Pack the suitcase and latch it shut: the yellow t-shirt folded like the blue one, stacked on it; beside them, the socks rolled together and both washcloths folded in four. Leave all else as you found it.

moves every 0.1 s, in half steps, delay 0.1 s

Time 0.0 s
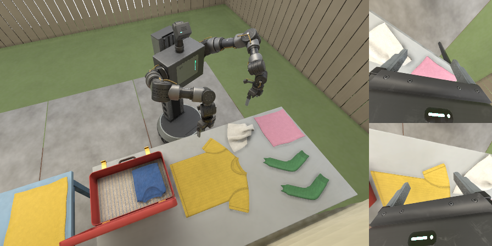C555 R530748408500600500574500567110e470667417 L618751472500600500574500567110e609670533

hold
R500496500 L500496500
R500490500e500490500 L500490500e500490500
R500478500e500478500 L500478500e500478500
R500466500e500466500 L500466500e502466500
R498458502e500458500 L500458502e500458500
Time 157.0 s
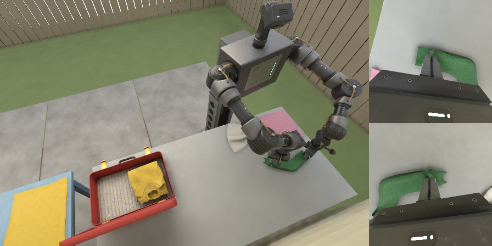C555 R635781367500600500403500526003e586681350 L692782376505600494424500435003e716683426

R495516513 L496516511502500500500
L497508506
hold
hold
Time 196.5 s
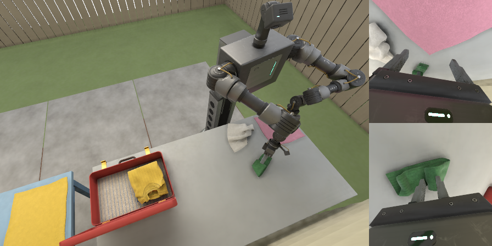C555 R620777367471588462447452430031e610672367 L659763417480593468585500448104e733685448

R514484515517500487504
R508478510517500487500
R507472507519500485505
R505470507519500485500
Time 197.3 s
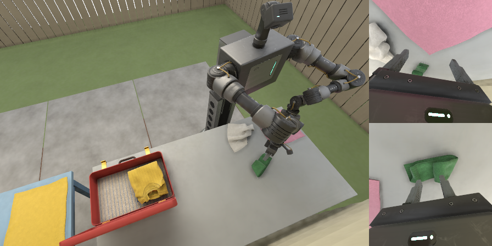C555 R623768370487598482441478422048e597662355 L659763417480593468585500448104e733685448

R494482491512502492504
R490482486512502492500
R489482484510502492503
R485482481510502492500e450478474
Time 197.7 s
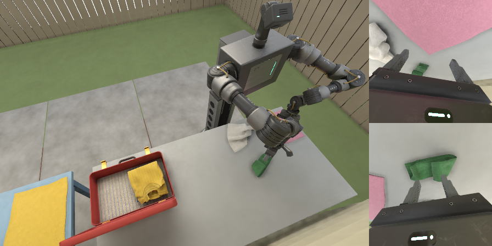C555 R622764368493599491438489422055e586658348 L659763417480593468585500448104e733685448

R485484481510502492503
R484488479510502492500
R485490481509502494500
R487494483507502495500
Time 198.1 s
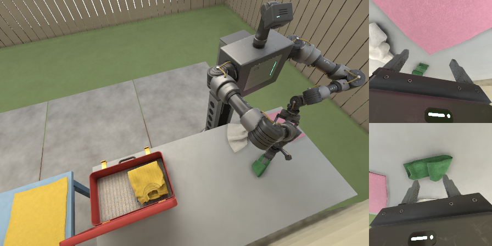C555 R618761364499600498437497422058e576655343 L659763417480593468585500448104e733685448

R492496486505500497500
R495498493502500498500
hold
hold
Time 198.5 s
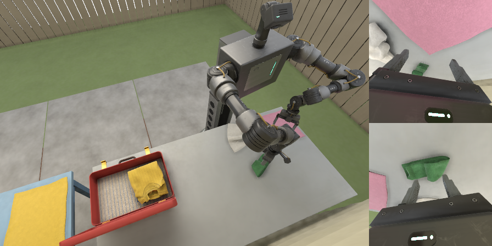C555 R617761362500600500437500423058e572655342 L659763417480593468585500448104e733685448

hold
R496504497502502498500 L506500503
R491510494502506498500 L513498505500502500500
R486520489503510496500 L523498508500504500500
R483526485505512497495 L529498509500506500500
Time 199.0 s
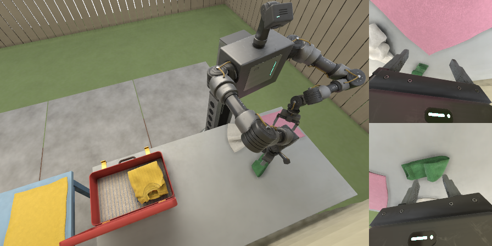C555 R617762361501600501435501424058e571656341 L661763417480593468585500448104e734685449

R477532481505516495500 L536498513500506500500e529490552
R477534479505518493493 L540496514500508500500e530484556
R475536479505516493500 L540496514500508500500
R479530482505514495500 L534496513500506500500
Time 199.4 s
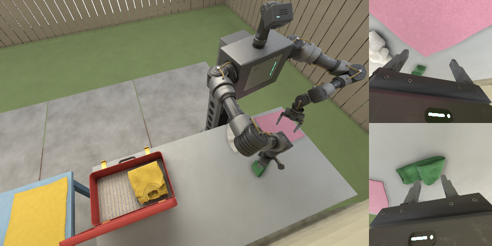C555 R613768358504600504428506431051e563661339 L668762420479593469583500444104e740683459

R482524486505512497500 L527496509500504500500
R490514490503508496500 L519498506
R495508495
hold
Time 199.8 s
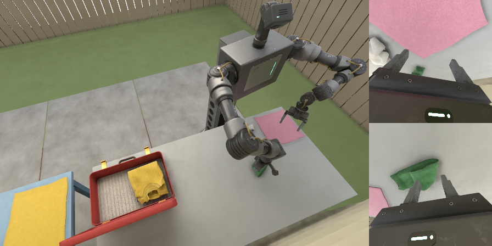C555 R609773354508599506423510438051e556666338 L674762421478593470581500441104e744681468

L500500502
hold
hold
R500512500
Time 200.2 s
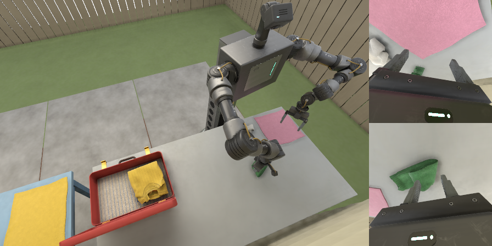C555 R609773354508599506423510438051e556666338 L674762422478593470581500441104e744681468

R500532500502502500500
R500548502
R500546502
R500534500
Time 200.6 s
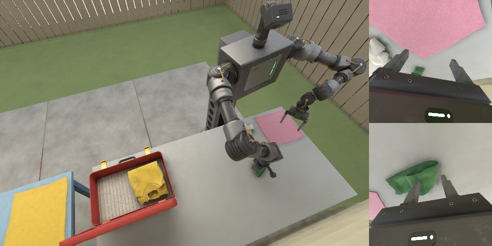C555 R609781355508599507422511438051e558672339 L674762422478593470581500441104e744681468

R500518500
R500508500
hold
R500504500
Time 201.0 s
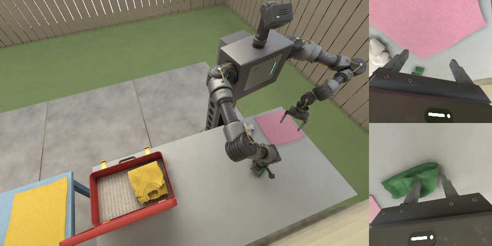C555 R609783355508599507422511438051e558674339 L674762422478593470581500441104e744681468

R500504500
hold
R500502500
R502502502500500500492
R504500503
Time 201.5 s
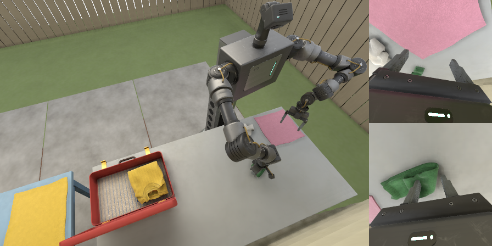C555 R609784355508599507422511438051e558675339 L674762422478593470581500441104e744681468

R504500503498500500484
R506500503
R505500505500500500493
R505500505
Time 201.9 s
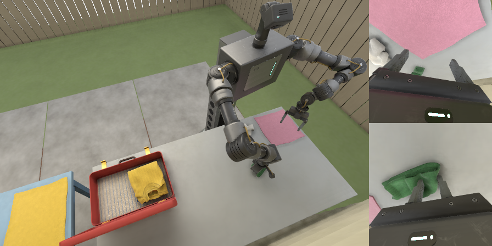C555 R610784355508599507422511438029e559675339 L674762422478593470581500441104e744681468

R503502505500500500492
R506504503
R505502505500500500493
R505502505
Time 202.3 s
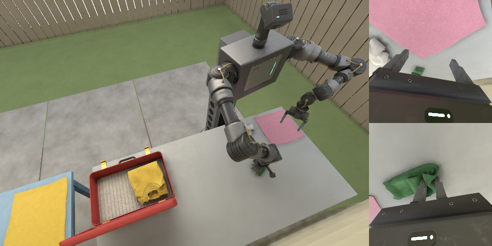C555 R611784356508599507422511438014e560675340 L674762422478593470581500441104e744681468

R505502505500500500495
R505502505
R505502505500500500495
hold
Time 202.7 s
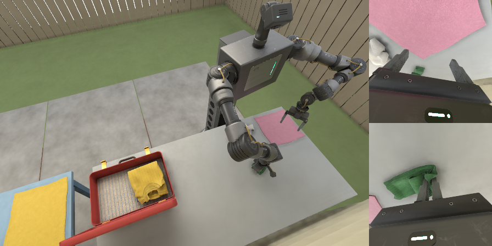C555 R612784357508599507422511438006e561675340 L674762422478593470581500441104e744681468

R504502503
hold
hold
R500504500
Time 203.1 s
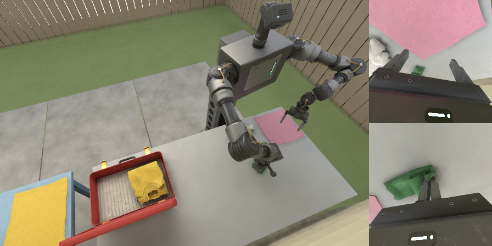C555 R613784358508599507422511438005e561676340 L674762422478593470581500441104e744681468

hold
hold
hold
R500502500
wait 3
R500498500500500502500
R500494500497498504500
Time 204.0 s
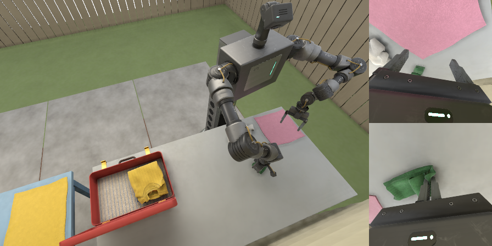C555 R613784358508599507422511438005e561676340 L674762422478593470581500441104e744681468

R502488502495498505500
R504482503495496507500
R505478505492496509500
R505476505492496509500
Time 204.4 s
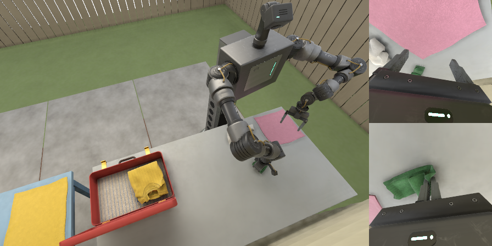C555 R613782358505600504423506436005e566673341 L674762422478593470581500441104e744681468

R505476507492496511500
R507476507492494511500
R506476509492494511500
R508476510490494510500
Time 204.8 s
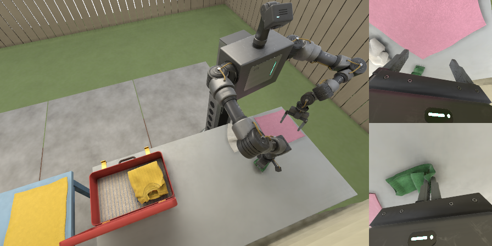C555 R614777359498600499425497434005e573669342 L674762422478593470581500441104e744681468

R510476510490494510500
R510478512492494511500
R510480512492494509500
R512484514490494508500
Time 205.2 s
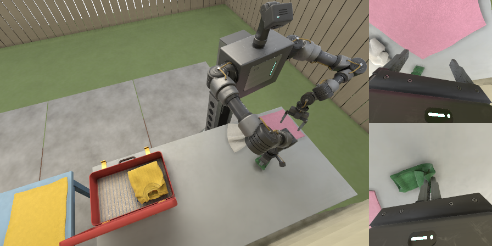C555 R616773361492599493428489432005e579666345 L674762422478593470581500441104e744681468

R513490517490494510500
R513496517490492512500
R515498517488492512500
R515500517488494512500
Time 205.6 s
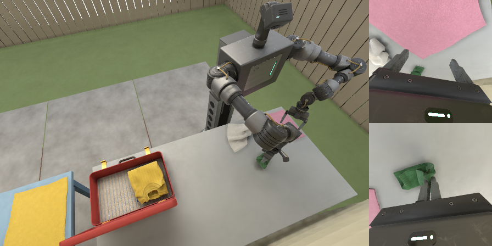C555 R619770365485598485433479429005e591665351 L674762422478593470581500441104e744681468

R515500519488494512500
R515500519488494512500
R515500519488494510500
R515500517488496510500
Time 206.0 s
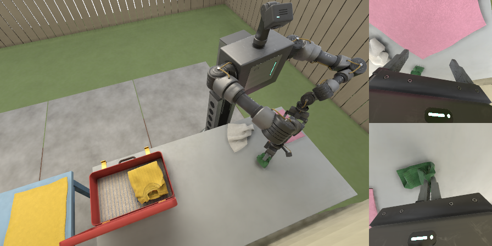C555 R622771368479595477437469429005e599666357 L674762422478593470581500441104e744681468

R514504515488498508500
R514508515488498508500
R512512514490498508500
R511514516490498510500
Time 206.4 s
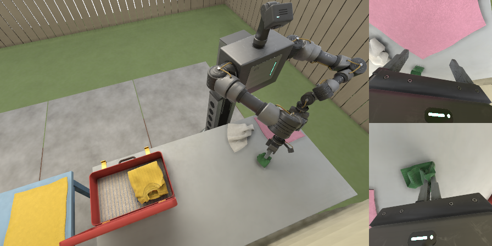C555 R625772371474591468441459430005e610669366 L674762422478593470581500441104e744681468

R512516514490498508500
R510514512491498506500
R507512507493498505500
R503508505
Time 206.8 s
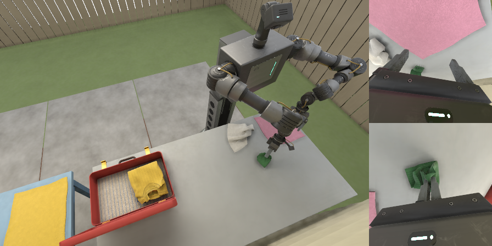C555 R627775374469587463444451433005e615673374 L674762422478593470581500441104e744681468

R502506502498500502500
hold
hold
hold
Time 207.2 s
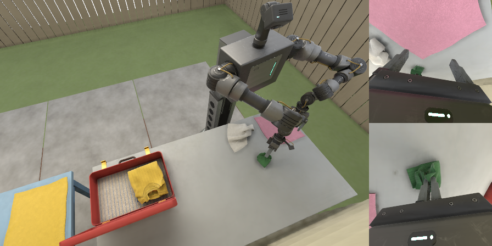C555 R628776375468587461445450433005e616674375 L674762422478593470581500441104e744681468

R501498504
R505498507502500498500
R508498512507500495500
R510498512507500493500
R512498514510500492500
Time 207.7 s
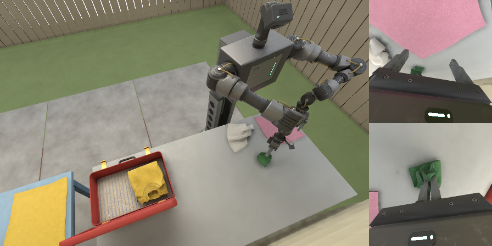C555 R629775376469588463444452432005e616674374 L674762422478593470581500441104e744681468

R515500517510500492500
R515504519512498492500
R515506519512498492500
R513508517510500492500
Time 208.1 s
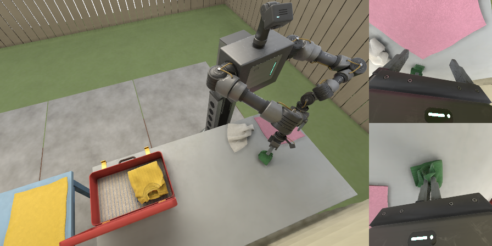C555 R631775379475592469442460429005e614673372 L674762422478593470581500441104e744681468

R512508514508500491500e492498490
R508508510507500493500e497498495
R505506507
R503504505504500499500
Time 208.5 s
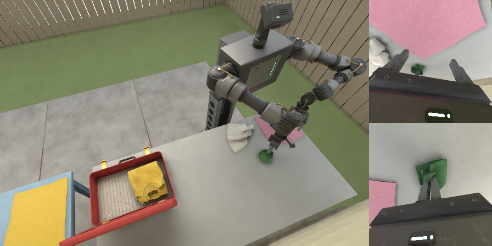C555 R634777382480595475440468427005e613673370 L674762422478593470581500441104e744681468

hold
hold
hold
R500500500500500500510
